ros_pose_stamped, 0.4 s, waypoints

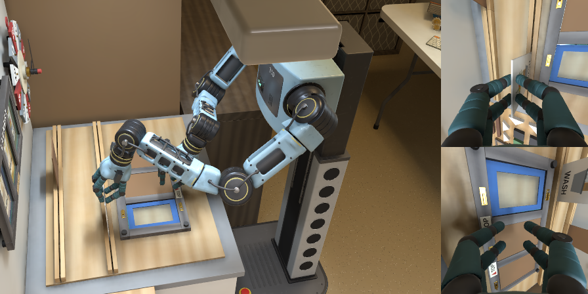R 431 67 91, 49 0 -87, 87 -1 49, 30, tips 19 -23 131, 19 23 131, -19 23 131, -19 -23 130. L 629 155 153, 38 0 -93, -93 0 -38, 0, tips 19 8 130, 19 -6 131, -19 -7 131, -19 8 131. Base. Camera 628 1214 1233, -22 -72 -65, -97 24 6
right_pose: {position: {x: 0.4309, y: 0.0666, z: 0.0913}, orientation: {x: 0.687, y: 0.680, z: 0.182, w: 0.178}}
right_gripper: {position: 0.0297}
right_thumb: {thumb_x: 0.0186, thumb_y: -0.0231, thumb_z: 0.1311}
right_index: {index_x: 0.0186, index_y: 0.0227, index_z: 0.1308}
right_middle: {middle_x: -0.0186, middle_y: 0.0228, middle_z: 0.1310}
right_ring: {ring_x: -0.0186, ring_y: -0.0229, ring_z: 0.1305}
left_pose: {position: {x: 0.6290, y: 0.1549, z: 0.1533}, orientation: {x: -0.692, y: 0.696, z: -0.137, w: 0.135}}
left_gripper: {position: 0.0000}
left_thumb: {thumb_x: 0.0186, thumb_y: 0.0084, thumb_z: 0.1302}
left_index: {index_x: 0.0186, index_y: -0.0064, index_z: 0.1306}
left_middle: {middle_x: -0.0186, middle_y: -0.0067, middle_z: 0.1307}
left_ring: {ring_x: -0.0186, ring_y: 0.0082, ring_z: 0.1306}
base: {forward: 0.0000, left: 0.0000, turn_left: 0.000}

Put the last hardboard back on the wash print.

right_pose: {position: {x: 0.4820, y: -0.0128, z: 0.1344}, orientation: {x: 0.674, y: 0.672, z: 0.216, w: 0.218}}
right_gripper: {position: 0.0298}
right_thumb: {thumb_x: 0.0186, thumb_y: -0.0235, thumb_z: 0.1306}
right_index: {index_x: 0.0186, index_y: 0.0225, index_z: 0.1306}
right_middle: {middle_x: -0.0186, middle_y: 0.0232, middle_z: 0.1306}
right_ring: {ring_x: -0.0186, ring_y: -0.0230, ring_z: 0.1304}
left_pose: {position: {x: 0.6289, y: 0.1545, z: 0.1535}, orientation: {x: -0.692, y: 0.696, z: -0.137, w: 0.136}}
left_thumb: {thumb_x: 0.0186, thumb_y: 0.0023, thumb_z: 0.1279}
left_index: {index_x: 0.0186, index_y: 0.0055, index_z: 0.1252}
left_middle: {middle_x: -0.0186, middle_y: 0.0053, middle_z: 0.1252}
left_ring: {ring_x: -0.0186, ring_y: -0.0041, ring_z: 0.1252}
